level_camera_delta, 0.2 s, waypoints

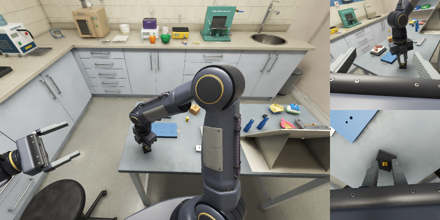R -91 608 363, 0 100 0, 74 -1 -68, 25. L -321 396 261, 79 7 61, 57 29 -77, 110. Base. Camera 644, 0 70 71, 100 0 0

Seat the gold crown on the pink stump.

R500507501500500500500 L500500500500500500500 B500500500
